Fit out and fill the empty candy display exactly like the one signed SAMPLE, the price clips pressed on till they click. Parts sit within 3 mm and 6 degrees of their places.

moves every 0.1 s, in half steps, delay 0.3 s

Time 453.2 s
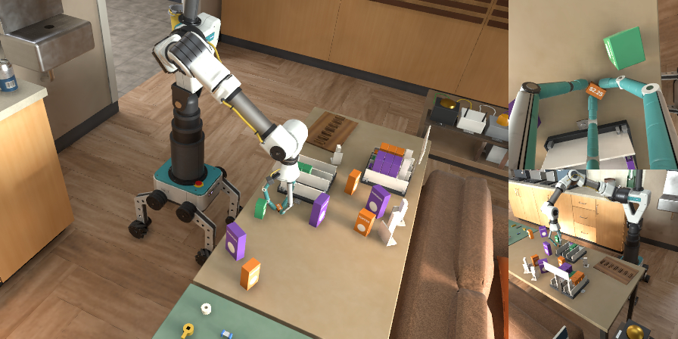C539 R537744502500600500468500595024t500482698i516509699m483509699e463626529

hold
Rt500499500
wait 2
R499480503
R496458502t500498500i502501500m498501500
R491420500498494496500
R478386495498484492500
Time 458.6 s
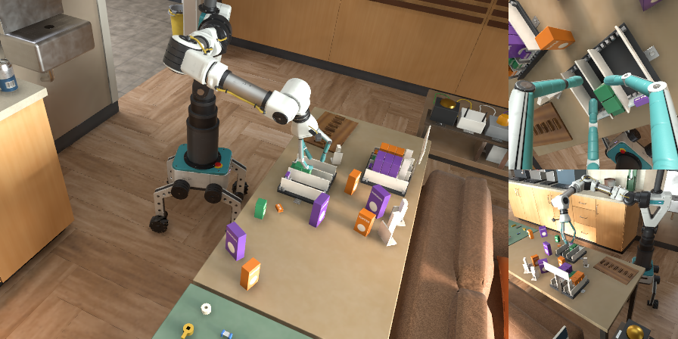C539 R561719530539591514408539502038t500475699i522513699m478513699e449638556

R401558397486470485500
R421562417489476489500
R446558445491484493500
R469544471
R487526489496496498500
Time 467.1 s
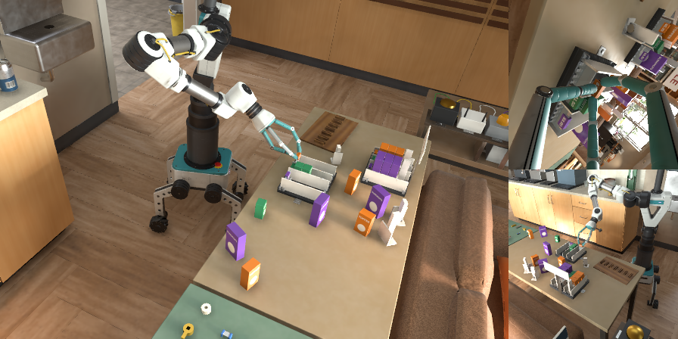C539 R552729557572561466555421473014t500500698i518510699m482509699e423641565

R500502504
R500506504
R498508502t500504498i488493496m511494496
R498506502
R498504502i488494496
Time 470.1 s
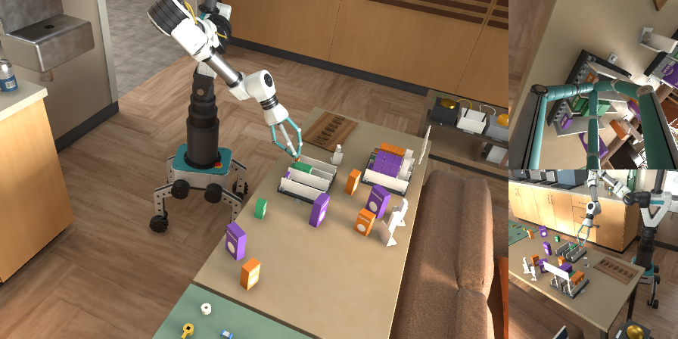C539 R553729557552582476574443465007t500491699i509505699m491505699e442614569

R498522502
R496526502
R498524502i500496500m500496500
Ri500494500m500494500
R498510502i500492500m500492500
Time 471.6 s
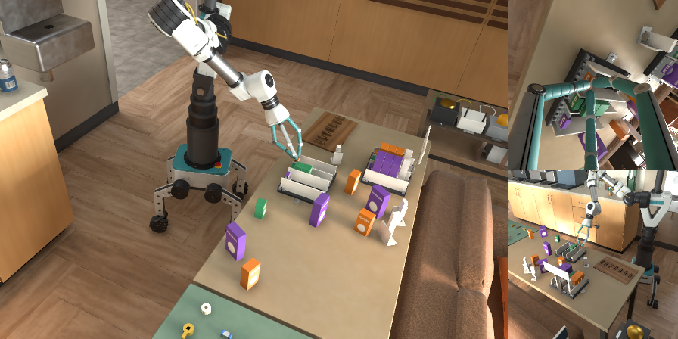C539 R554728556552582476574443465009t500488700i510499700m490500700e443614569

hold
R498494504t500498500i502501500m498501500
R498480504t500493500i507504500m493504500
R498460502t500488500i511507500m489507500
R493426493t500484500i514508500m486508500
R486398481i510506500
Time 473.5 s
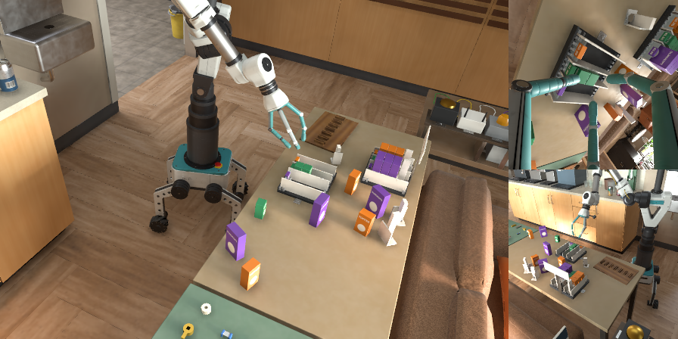C539 R550711550552582476574443465048t500469700i526515700m474515700e444593588

R579444488471440489500
R591432487460422486500
R597422488448406485500
R596418492438394484500e507542451
R584420494426384487500e507550445
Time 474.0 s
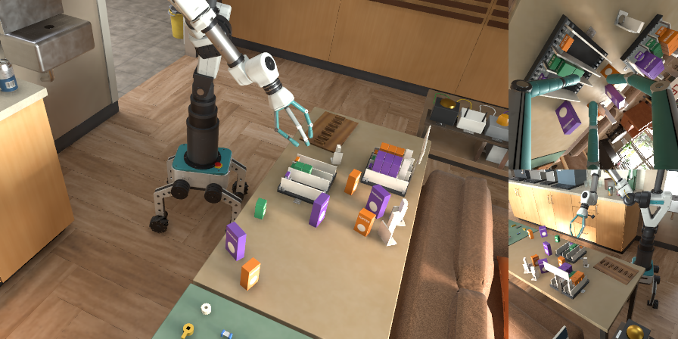C539 R560705548561577479576436489048t500469700i526515700m474515700e445595585

R565432491417376490500
R541450486409370495500
R514472475404368502500e512566438
R486496457400370508500e514570440
R457518436401372516500e516572442
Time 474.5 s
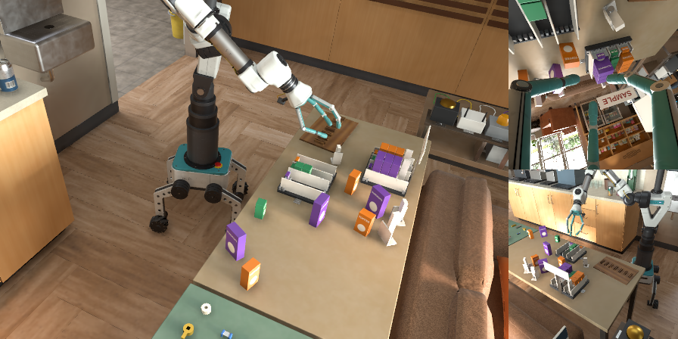C539 R579689548575566499550445567048t500469700i526515700m474515700e447602577

R429540411404378526500e518572444
R404554389411386533500e521572448
R383564373420394542500e523570451
R366566365430404547500e524568455
R356562364443416552500e526564459
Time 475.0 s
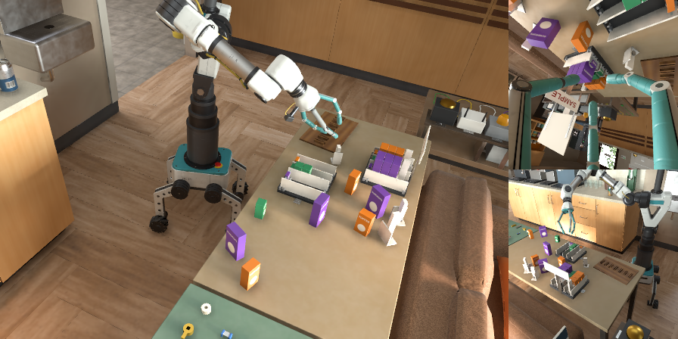C539 R573691538562577514474504596048t500469700i526515700m474515700e449614567

R350554368455428553500e524560463
R353544382465440552500e525556467
R361536399475452549500e523550474
R377526420482462544500e522544478
R397518440490472537500e520536482
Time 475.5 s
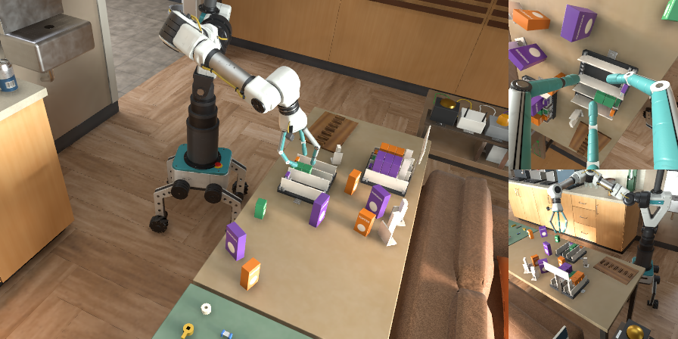C539 R546705511529595506421521557048t500469700i526515700m474515700e452626560

R421510458495480529500e519528486
R447504475e515522488
R471502489499494510500
R488498499498498504500
hold
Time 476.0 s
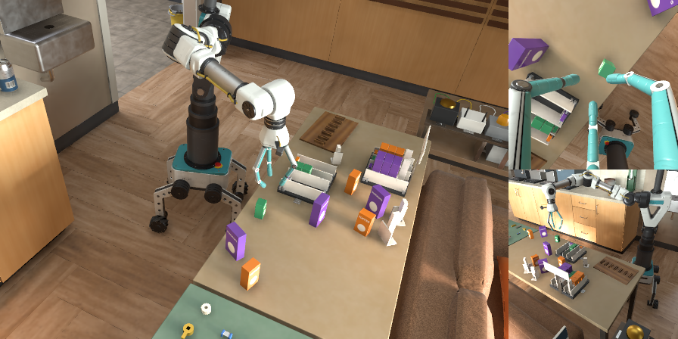C539 R523710496503600500407503536048t500469700i526515700m474515700e454631557

hold
hold
R498508502
R498524502
R498550502
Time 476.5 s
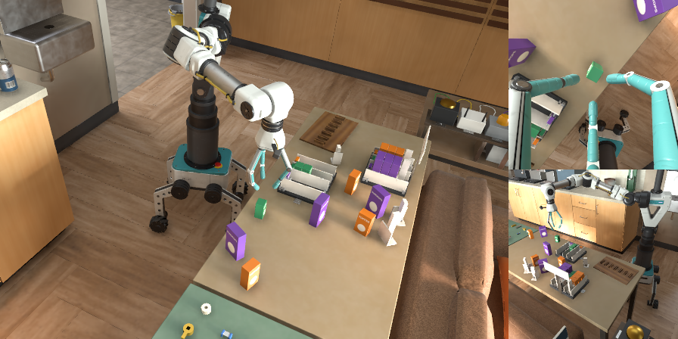C539 R521711495501600500406500534048t500469700i526515700m474515700e454631557

R498568504
R498568504498500500500
R498556504
R498532504
hold
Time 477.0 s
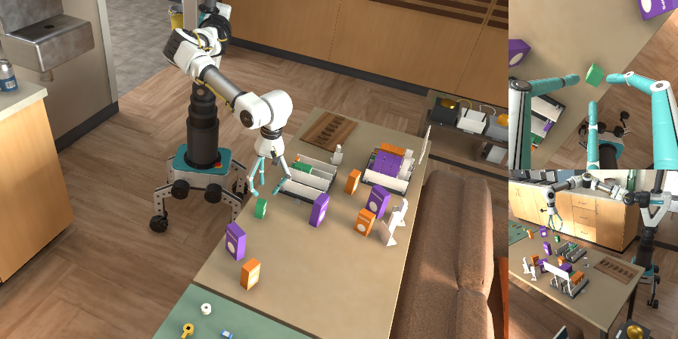C539 R521720495500600500406500534048t500469700i526515700m474515700e454634556

hold
hold
R498498502
hold
R498500502
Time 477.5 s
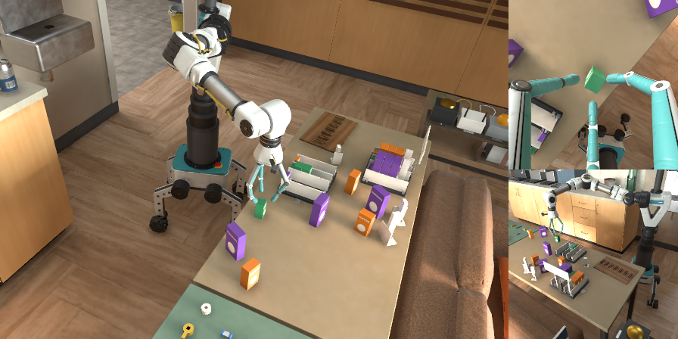C539 R521725495500600499406501534048t500469700i526515700m474515700e454635556

R498512502
R498526502502502500500
R498534502
R498534502
R496522502
R496510502
hold
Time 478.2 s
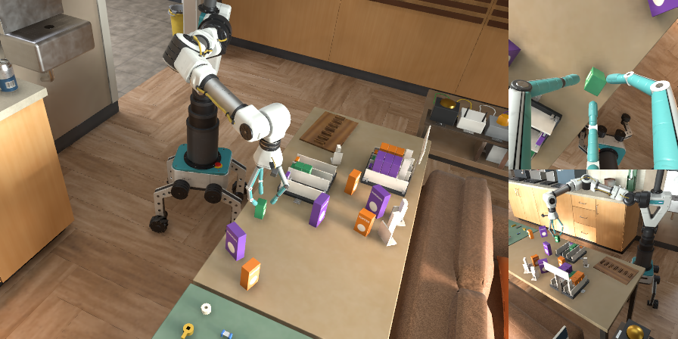C539 R521729495500600500406500535048t500469700i526515700m474515700e454638555

hold
hold
hold
Rt500506500i495497500m505497500
Rt500512500i490494500m510494500
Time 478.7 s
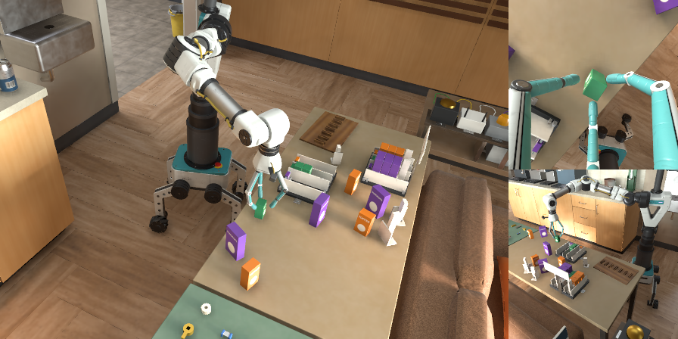C539 R521731495500600500406500535048t500469700i526515700m474515700e454638555

Rt500513500i489494500m511494500
Rt500501499i498499499m502499499
Rt500501498i493497497m507497497
Rt500506497i487493495m513494495
Rt500511497i483491494m517492494
hold
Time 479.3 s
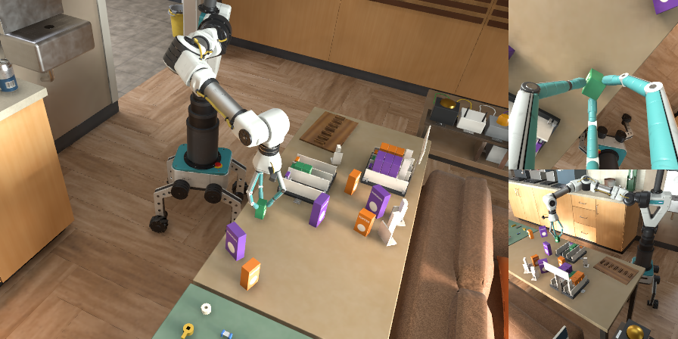C539 R521731495500600500406500535032t500479699i521511699m479510699e454638555

R498488502t500507497i483493494
R498474502
R505448508502500498500t500507498m517493495
R514416515504502498500t500505499
R535398531506502497500i483495495
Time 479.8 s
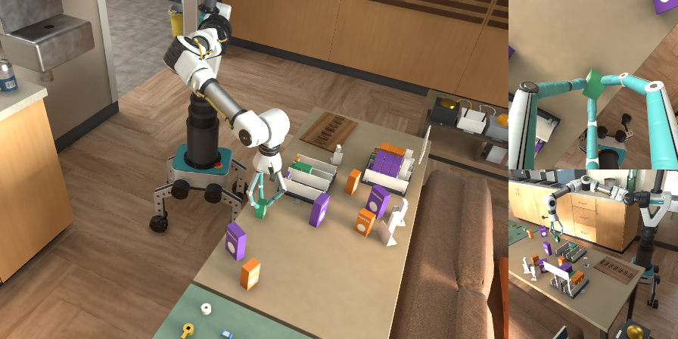C539 R521730495500600500406500535027t500484697i520508699m480508699e454638555

R561398550508504497500
R588416572510504497500
R607442586512506495500i482495495m518495495
R616464593514506495500i482496495
R620478596514506495500
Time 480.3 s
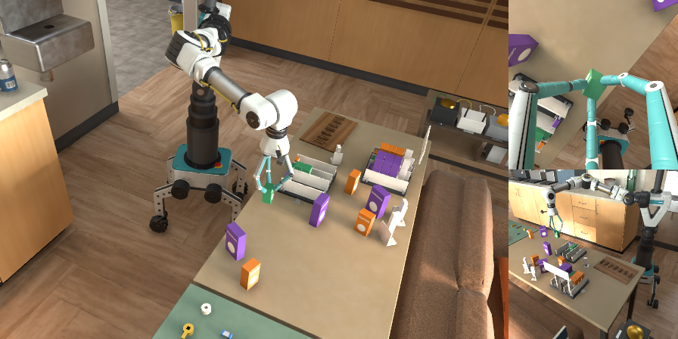C539 R529714501502600504407500537027t500484697i520508699m480508699e457634556

R622482598514506495500m518495494
R622484598514506495500
R618492597512506495500m519495494
R612508593510504495500
R592522577508504497500
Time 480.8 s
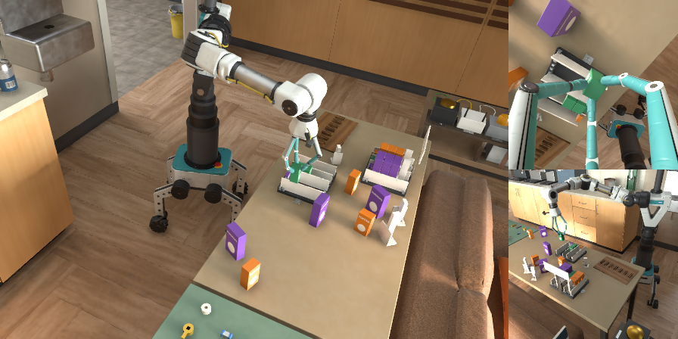C539 R552709519505599512409500541027t500484697i519509699m480509699e470633555

R564532554506502497500i481496494
R535530531
R514520515m519496494
R503508508
Rt500504499
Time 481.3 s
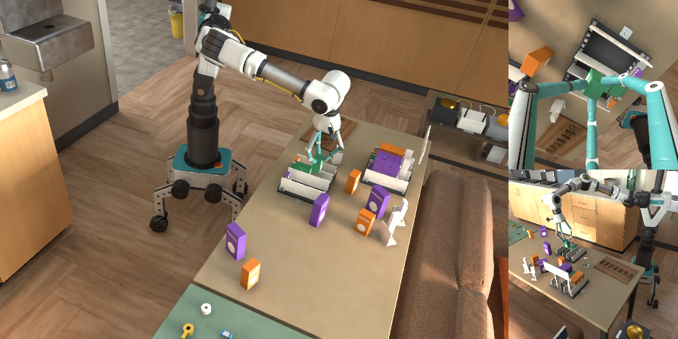C539 R569712532506598516410498543027t500484697i519509699m480509699e481631557

hold
hold
Ri481496494m519496494
hold
hold
Rt500503499i481497494
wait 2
R493504507502498502500m519497494
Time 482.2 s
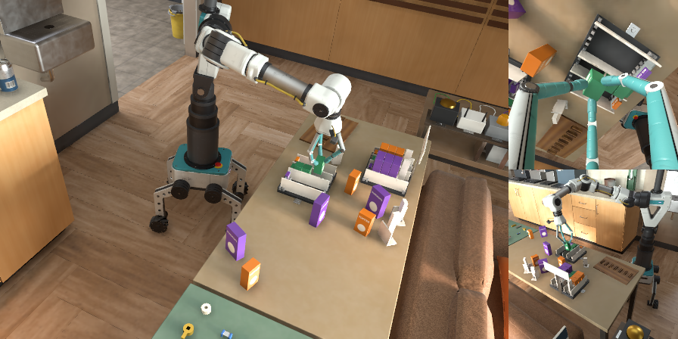C539 R570714533507598517410499543027t500484697i519509699m480509699e482632557

R489510509502498504500
R487514509502498504500
R489514507m520496494
R488508501t500502500
R490504497
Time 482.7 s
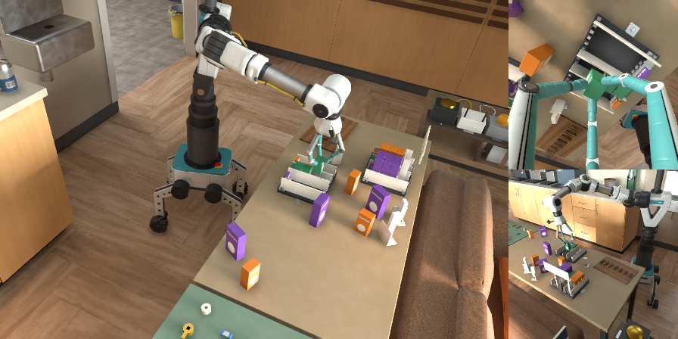C539 R570716534506598518409498542027t500484697i519510699m480510699e482632556

hold
R494500499
R496502504498500502500
R499506508494500503500
R504510516487500507500
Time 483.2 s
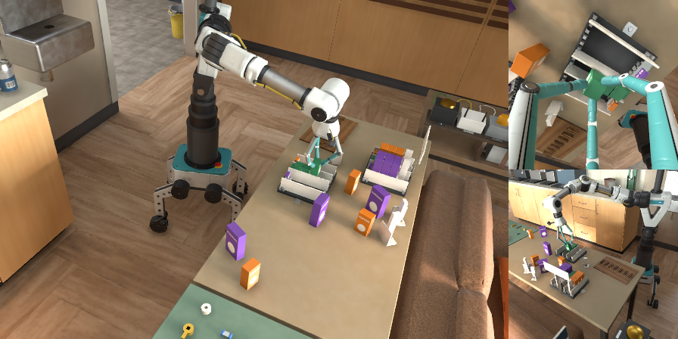C539 R568717533505598518409497542027t500484697i519510699m480510699e482633556

R506516521479500510500
R507524525475500511500
R505532526477500510500
R502536518483500508500m520497494
R499536512t500501500i480497495
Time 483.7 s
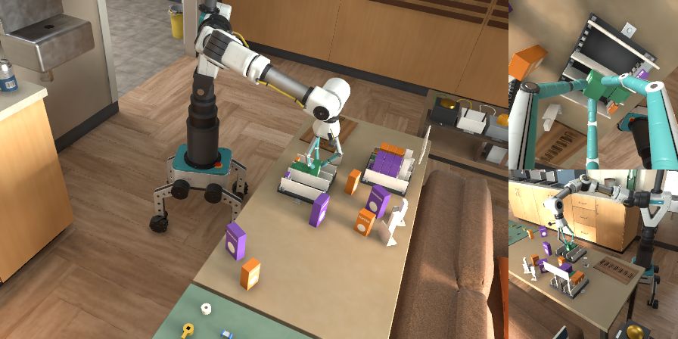C539 R568719534502599513409496542027t500484697i519510699m480510699e484631557

R499532506
R496526504498500500500i481498494
R496518504i480497494
Ri485497496m515497496
Rt500501500i495499499m505499499
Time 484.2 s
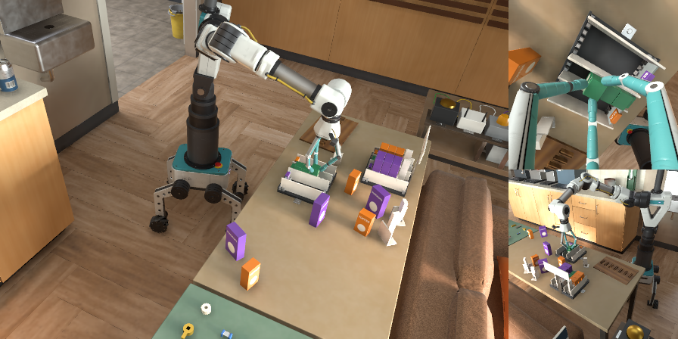C539 R569726536497600502409496542027t500484698i520510699m481510699e488627559

R498498502t500499500i501500500m500501500
Rt500498500i501501500m499501500
Rt500497500i501501500m499501500
Rt500497500i501501500m499501500
Rt500493501i504503500m496503500
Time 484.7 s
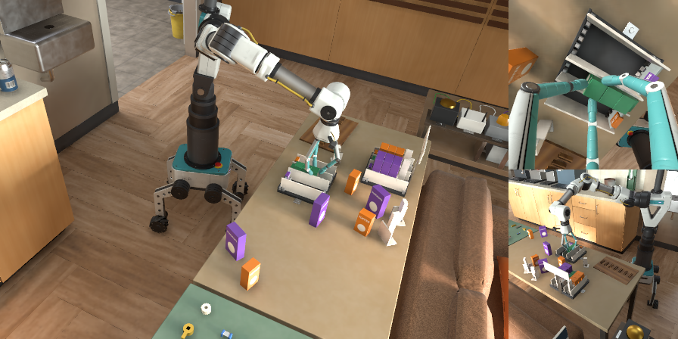C539 R569729537497600502409496542030t500484698i521510699m479511699e488628559

Rt500492501i504503500m496503500
Rt500493501i502502500
Rm500501500
hold
Rt500499500
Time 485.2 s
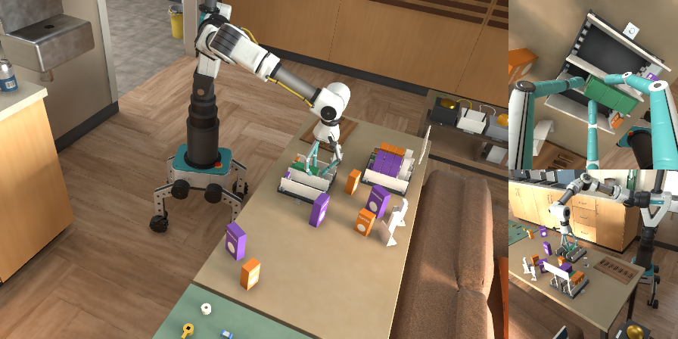C539 R569729536497600502409496542043t500474699i525514699m474514699e488628559

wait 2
R494494503498500496500
R494492505495502494500t500502500i498499500m502499500
R492492505495502492500t500507500i493497500m507496500
R494494505t500511500i490495500m510494500
R496496502498500498500t500511500i490495500m510494500
Rt500499500i497499499m503499499
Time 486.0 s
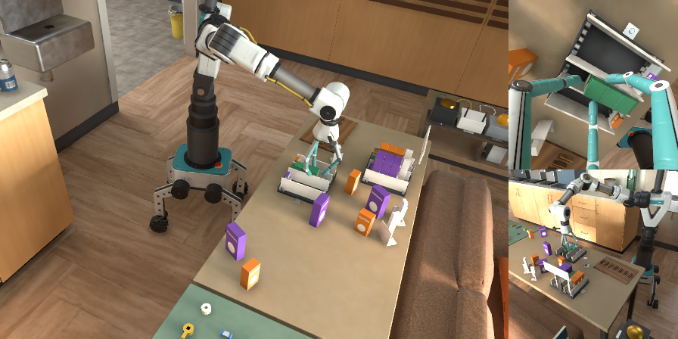C539 R569729536498600501409498542044t500472699i525514699m475514699e487628559

R498498502t500500498i491496496m509496496
Rt500506496i484492493m516493493
Rt500508497m516493494
Ri484494495m516494495
R498494502
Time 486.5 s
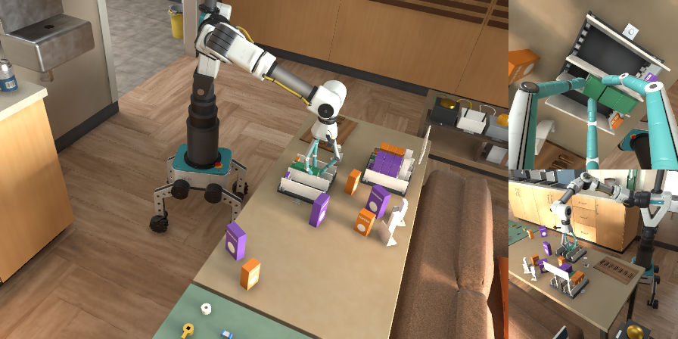C539 R569729536500600500410500543029t500481698i520509699m480509699e485628559

R498490502
hold
hold
hold
hold
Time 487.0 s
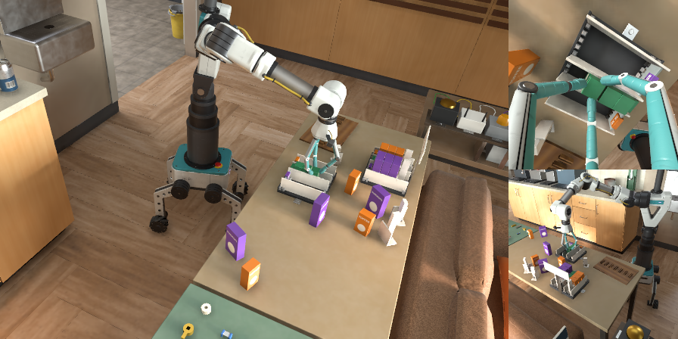C539 R569728536500600500410500543028t500482697i520508699m480508699e485627559

R498498502
R498500504500502500500i484495495m516495495
R498502504
Rt500504499i488496496m512496496
R496500502t500501500i496499499m504499499
Rt500499500i501500500m499500500
Rt500499500i501501500m499500500
R498496502t500498500i501501500m499501500
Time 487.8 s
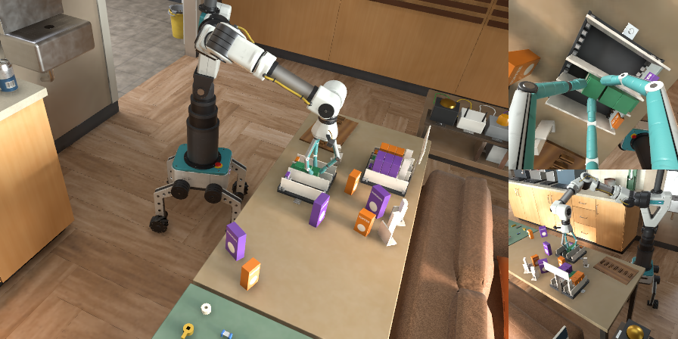C539 R569729537500600500410500544028t500482697i520509699m480508699e485628559

Rt500498500i502501500m499501500
Rt500496500i503502500m497502500
hold
Rt500496501i501502500m498503500
Rt500496501i501502500
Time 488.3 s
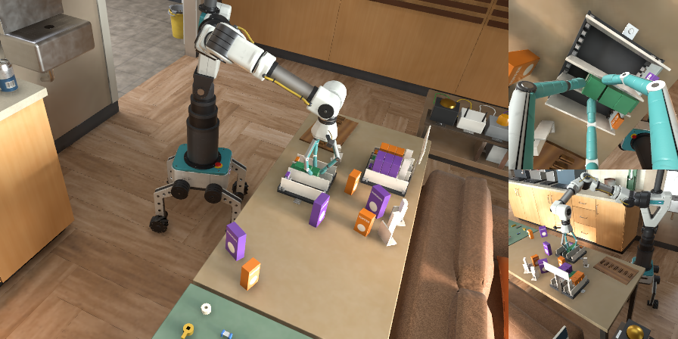C539 R569729536500600500410500544034t500479697i523510699m478510699e485628559

Rt500496502i500502501m500503501
Rt500497501
Ri500501500
Rt500499500i500501500
hold
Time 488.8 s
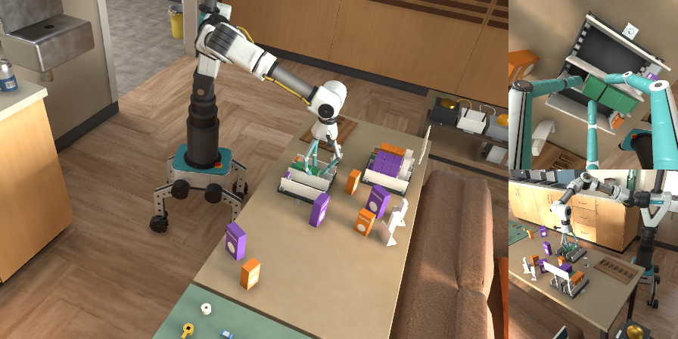C539 R569729536500600500410500544044t500472699i525514699m475514700e485628559

hold
R499482506
R503466512500494500500
R517448528500466500500
R531440549500434500500t500502500i497498500m503498500
R543446566500404500500t500504500i495497500m505497500
R550458575500386500500t500504500
R552470579500376500500t500500501i499500500m501499500
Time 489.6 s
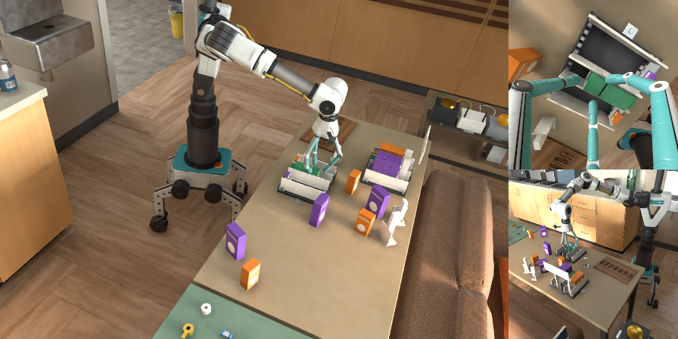C539 R570724538500600500407500536044t500471699i525514700m475514700e486625560

R552480579500372500500t500504499i494497498m506496498
R552486577502370500500t500502500i499499500m501500500
R552488577502370500500t500504499i495497499m505497499
R554490579502370500500t500500501i502501501m498502501
R554494579502372498500
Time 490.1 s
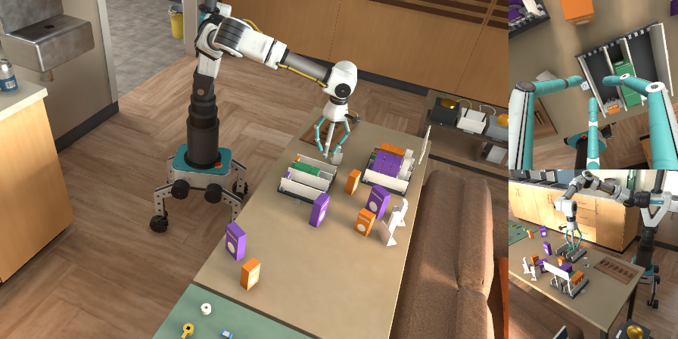C539 R580717552500600499408499462030t500477699i518511699m482510699e493624563

R554504581502376498500
R552516579502384498500
R540528562500410500500
R528532543500440500500
R512526523500468500500
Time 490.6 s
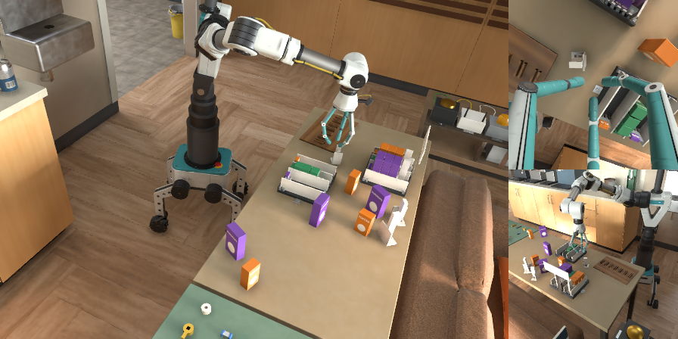C539 R591717567500600500468500405032t500477700i519511699m481511700e504624566

hold
hold
hold
hold
R498510502
